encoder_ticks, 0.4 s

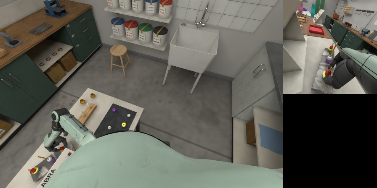R joints -35 25 63 40 -87 -65, 426 414 83, -25 -5 -97, -22 98 0, 13, tips 19 34 148, 20 80 150, 9 52 84, -13 49 75. Torso joints 841. Base. Camera 98 -23 953, 53 -18 -83, -32 -95 0
1654,2334,2767,2500,1060,1310,13,19,34,148,20,80,150,9,52,84,-13,49,75,841,0,0,2048

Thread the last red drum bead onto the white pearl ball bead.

1654,2334,2770,2500,1057,1312,14,20,33,148,20,80,150,8,52,89,-13,49,80,841,0,0,2048
